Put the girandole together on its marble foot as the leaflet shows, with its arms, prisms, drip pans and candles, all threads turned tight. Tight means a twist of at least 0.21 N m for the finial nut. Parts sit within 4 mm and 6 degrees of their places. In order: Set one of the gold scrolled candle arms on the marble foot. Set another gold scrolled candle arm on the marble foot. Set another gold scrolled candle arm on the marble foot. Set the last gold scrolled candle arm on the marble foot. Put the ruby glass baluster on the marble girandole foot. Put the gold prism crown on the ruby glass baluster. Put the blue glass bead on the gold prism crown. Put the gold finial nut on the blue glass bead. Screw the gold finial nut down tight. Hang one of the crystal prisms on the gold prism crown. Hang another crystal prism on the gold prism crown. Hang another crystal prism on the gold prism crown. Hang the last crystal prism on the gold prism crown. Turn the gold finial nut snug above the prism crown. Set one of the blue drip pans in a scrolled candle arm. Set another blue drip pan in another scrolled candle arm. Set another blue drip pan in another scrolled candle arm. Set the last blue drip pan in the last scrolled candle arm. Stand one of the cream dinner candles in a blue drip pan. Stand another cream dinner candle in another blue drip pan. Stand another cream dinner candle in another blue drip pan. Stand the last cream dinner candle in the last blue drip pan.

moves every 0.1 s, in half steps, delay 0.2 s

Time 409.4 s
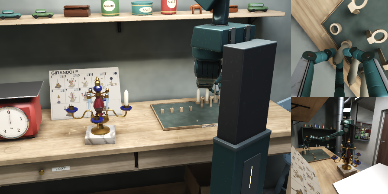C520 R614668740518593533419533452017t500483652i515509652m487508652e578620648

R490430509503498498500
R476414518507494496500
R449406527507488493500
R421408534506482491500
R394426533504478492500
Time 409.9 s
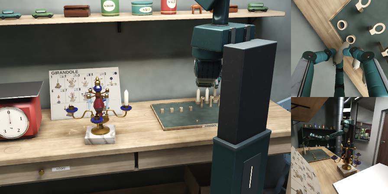C520 R611652743519591537421536451017t500483652i515509652m487508652e576617649

R379448524499478496500
R368468515496478498500
R363478508493478497500
R362486499492476498500
R363488494490476499500
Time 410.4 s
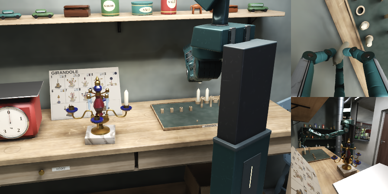C520 R585638750517590541432540438017t500483652i515509652m487508652e564612652

R363494486490478499500
R364494481490478499500
R365496475490476499500
R367494471492476498500
R366494465492476498500i489493495
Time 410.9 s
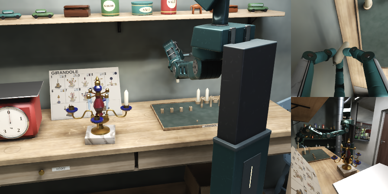C520 R544635747509593535449534421017t500483652i515509652m487508652e544606651

R367494460492476498500
R369492456493474500500
R371490452493474500500
R374492445492474498500i489492494
R376490441493474497500i489492494
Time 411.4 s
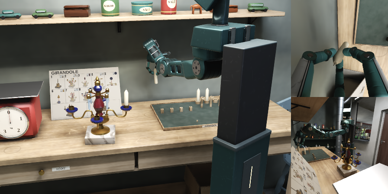C520 R512634738504595530467530410016t500483652i515509652m487508652e531603647

R380490436494476499500i489492494
R381488431494476499500i489492494
R385488426496474498500i489492494
R387486422496474498500i489492494m510494495
R391486417493474497500i489492494
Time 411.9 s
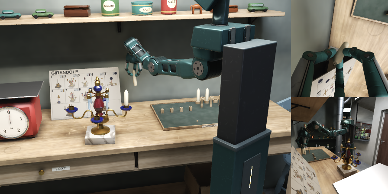C520 R479631722500597525489525404016t500483652i515509652m487508652e515598640

R396484413493474497500i489492494
R397482408496474498500i489492494
R402482405497474499500i489492494
R407478401497474499500i489492494
R411478396496474498500i489492494
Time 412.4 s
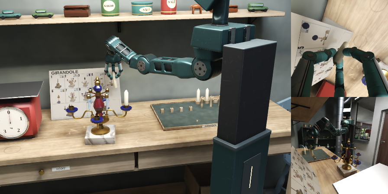C520 R448627697496598520515521403016t500483652i515509652m486508652e499593626

R416478393496474498500i489492494
R419478391497474499500i489492494
R424480387497474499500i489492494
R429478384497472499500i489492494
R436480379498472497500i489492494
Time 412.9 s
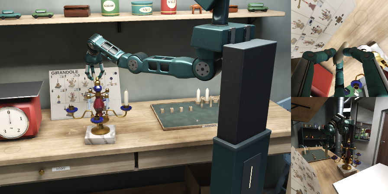C520 R427622672494598517536518409016t500483652i515509652m486508652e491588615

R441482376498474497500i489492494
R447486374497474499500i489492494
R452494375497474499500i489492494
R460508387499476498500i489492494
R469520408499480498500i489492494
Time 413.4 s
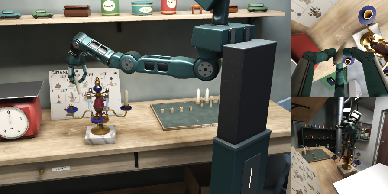C520 R408617636492599513560515421016t500483652i515509652m486508652e483585595

R484534444497488499500i489492494
R494536477i489492494
R501526497i489492494
R499508503500500500500i489492494
Ri489492494
